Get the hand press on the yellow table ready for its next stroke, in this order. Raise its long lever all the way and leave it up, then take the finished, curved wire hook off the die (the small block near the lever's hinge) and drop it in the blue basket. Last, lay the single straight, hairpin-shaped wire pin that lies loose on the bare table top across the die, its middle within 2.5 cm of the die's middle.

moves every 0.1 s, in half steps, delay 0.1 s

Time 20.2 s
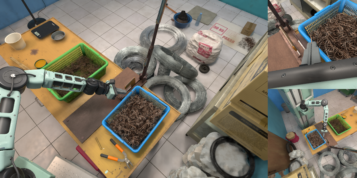C559 R485717371578561516530487405000e373631335

R572500450514532516500
R566502454512528514500e590470494
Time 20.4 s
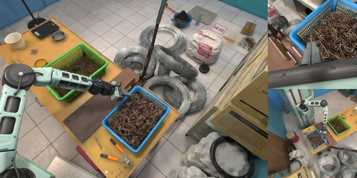C559 R493717366576565510519493402000e383626336

R548502466508520510500e566478492
R530500478506514508500e544488494
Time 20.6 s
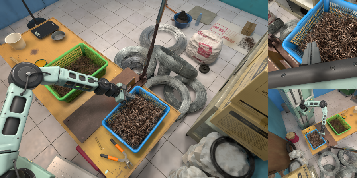C559 R499717362573568506511498401000e392623335

R512498490e522492496
hold
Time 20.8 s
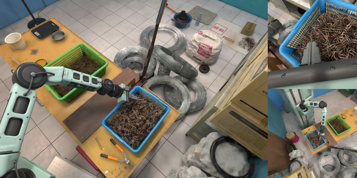C559 R501718360572569504507500400000e397622335

R500498498
hold
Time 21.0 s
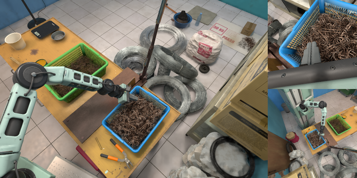C559 R502718360572570504506500400000e398621335

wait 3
R496498500
hold
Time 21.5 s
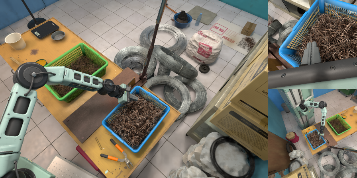C559 R502718360572569504506500400000e398621335

hold
hold
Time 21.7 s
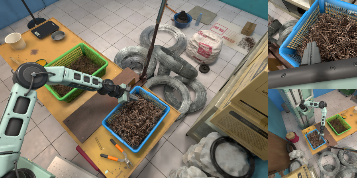C559 R502718360572569505506500400000e398621335

R498498500500500500526
hold
hold
